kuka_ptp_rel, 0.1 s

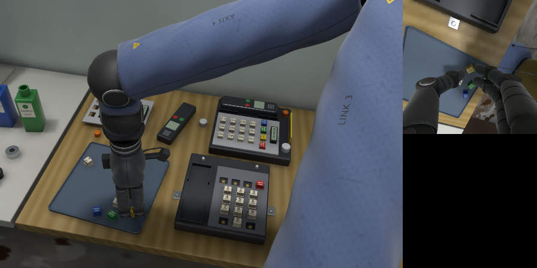R joints 117 12 -115 126 -60 11 -2, 539 55 60, 0 0 -100, -92 -38 0, 17, tips 0 -21 176, 15 19 178, -15 19 178. Torso joints 577. Base. Camera 63 -184 806, 69 13 -71, 25 -97 6

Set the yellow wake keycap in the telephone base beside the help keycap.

PTP_REL {A1 -0.45, A2 -0.16, A3 -0.25, A4 -0.28, A5 0.05, A6 -0.42, A7 -0.19}
GRIP(17.7)
